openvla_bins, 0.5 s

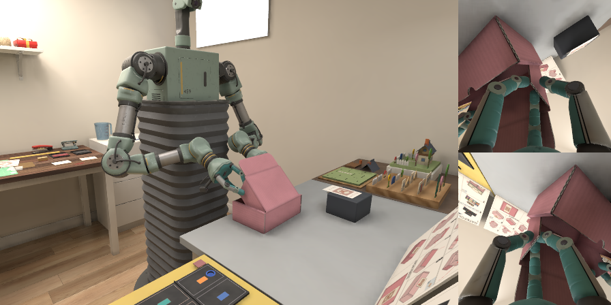R 45 126 895, 68 57 -45, 63 -15 76, 0, tips 0 -10 147, 6 5 146, -6 4 145. L 178 95 1031, 57 60 -56, 77 -17 61, 19, tips 0 18 146, 15 -9 146, -15 -9 146. Base. Camera 1236, 1 -97 -22

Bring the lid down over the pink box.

128 128 128 128 128 128 0 128 128 128 128 128 128 128 128 128 129 77 153 150 167 134 36 128 128 128 128 128 128 128 128 128 128 128 128
